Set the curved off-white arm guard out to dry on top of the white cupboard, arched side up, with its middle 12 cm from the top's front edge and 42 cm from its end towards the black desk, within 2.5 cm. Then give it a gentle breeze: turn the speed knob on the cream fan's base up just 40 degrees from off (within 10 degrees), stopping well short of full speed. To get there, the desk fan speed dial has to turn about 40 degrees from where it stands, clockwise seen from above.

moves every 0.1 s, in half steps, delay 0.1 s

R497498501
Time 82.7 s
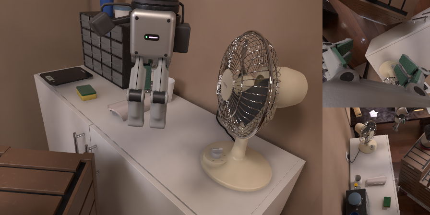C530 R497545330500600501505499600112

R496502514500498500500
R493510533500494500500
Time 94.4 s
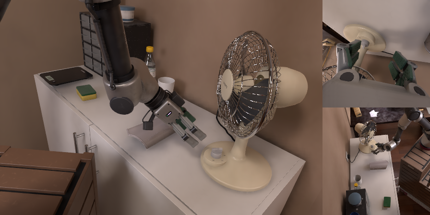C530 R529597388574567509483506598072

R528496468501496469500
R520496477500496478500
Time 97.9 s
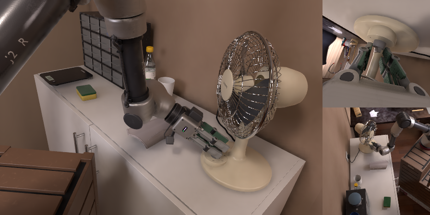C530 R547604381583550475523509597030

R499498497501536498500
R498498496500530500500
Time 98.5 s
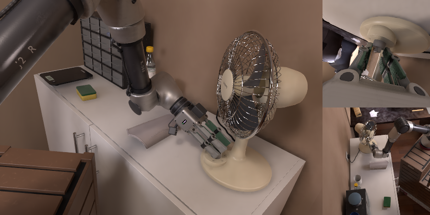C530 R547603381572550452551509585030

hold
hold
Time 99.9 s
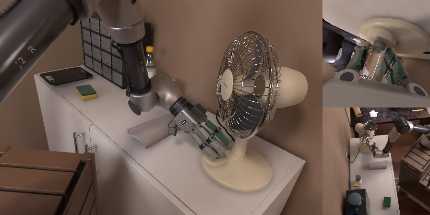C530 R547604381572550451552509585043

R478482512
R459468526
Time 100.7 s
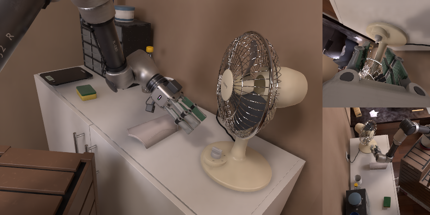C530 R527590394572550452551509585043

R487488506500500500540
R496494500500502500531
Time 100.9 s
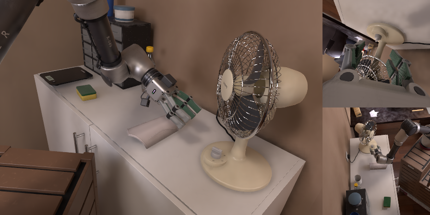C530 R524588396572550452551509585081

hold
hold
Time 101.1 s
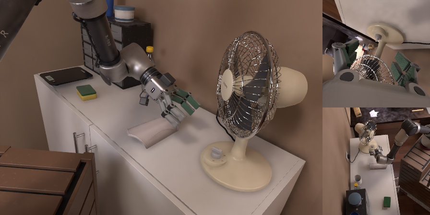C530 R524587396572550451552509585104

R498496499
hold
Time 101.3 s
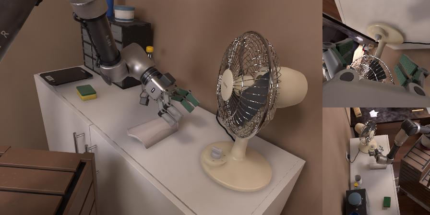C530 R524588396571550451552509585112

hold
hold
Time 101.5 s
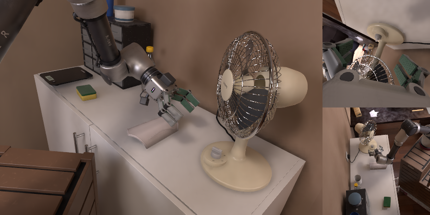C530 R524587396571550451552509585112

hold
hold
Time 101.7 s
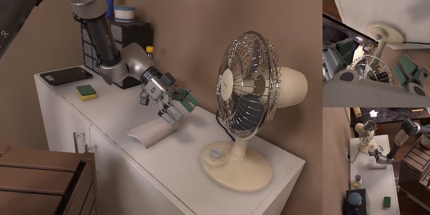C530 R524587396571550451552509585112

R498496496
hold
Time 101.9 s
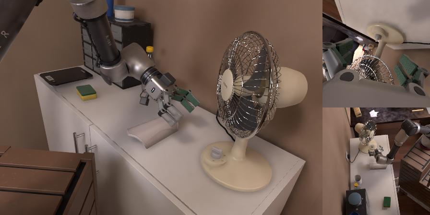C530 R524587396571550451552509585112

hold
hold
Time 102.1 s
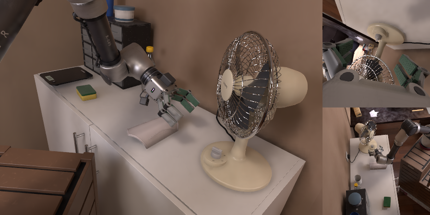C530 R524587396571550451552509585112

hold
hold
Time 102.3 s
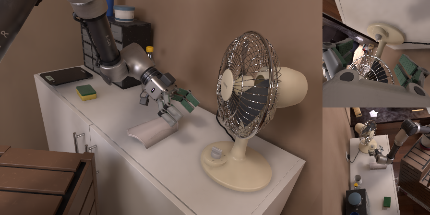C530 R524587396571550451552509585112

hold
hold
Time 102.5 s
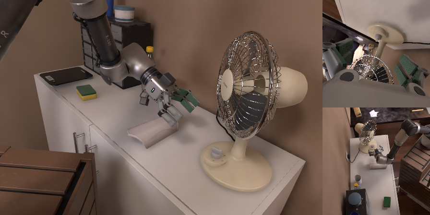C530 R524587396571550451552509585112

hold
hold
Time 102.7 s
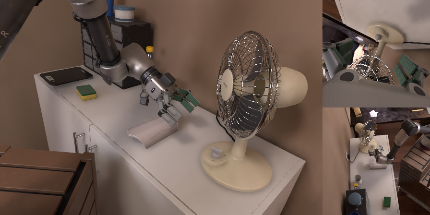C530 R524587396571550451552509585112

hold
hold
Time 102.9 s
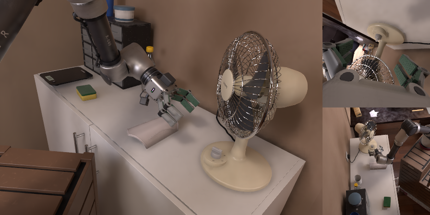C530 R524587396571550451552509585112

hold
hold
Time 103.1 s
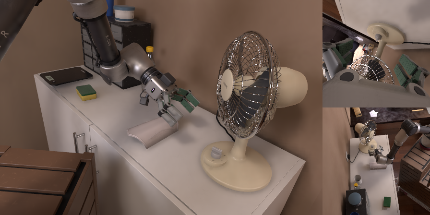C530 R524587396571550451552509585112

hold
hold
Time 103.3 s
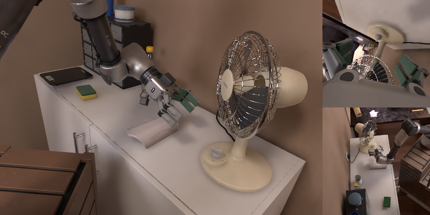C530 R524587396571550451552509585112

hold
hold
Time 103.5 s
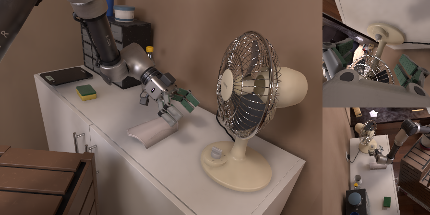C530 R524587396571550451552509585112

hold
hold
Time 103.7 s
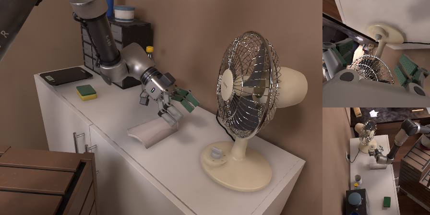C530 R524587396571550451552509585112

hold
hold
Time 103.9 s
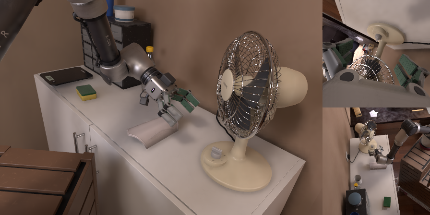C530 R524587396571550451552509585112

hold
hold
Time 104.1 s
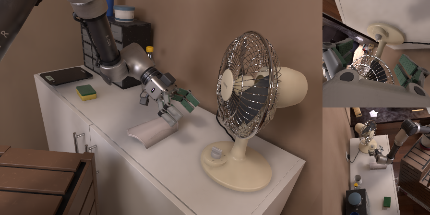C530 R524587396571550451552509585112

hold
hold
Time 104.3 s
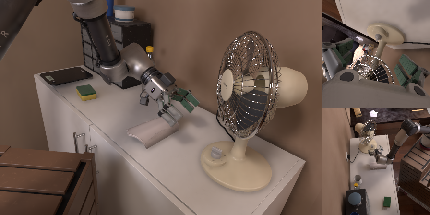C530 R524587396571550451552509585112

hold
hold
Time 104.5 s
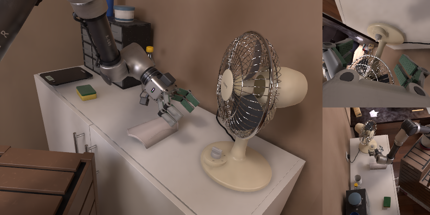C530 R524587396571550451552509585112

done
